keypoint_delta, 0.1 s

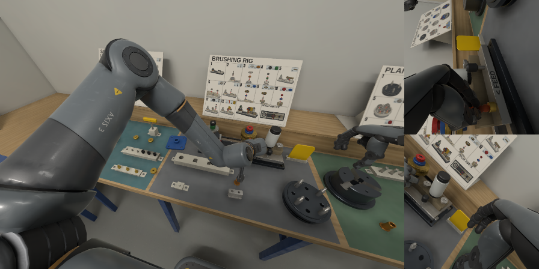R 444 316 261, 1 100 0, 9 0 100, 54, tips 17 11 124, 27 81 125, 6 82 125, -13 40 67. L 217 451 412, 0 66 76, -99 12 -11, 3, tips 17 -34 123, 24 -50 123, 6 -57 125, -13 -41 62. Base. Head 15 42. Camera 1400, 0 67 74, 100 0 0

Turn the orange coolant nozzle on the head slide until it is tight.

R501500500500500505499500496t499499500i500500500m500501500r500500500 L487500503531500500522501494t504470486i499510496m500518490r500500498 B500500500
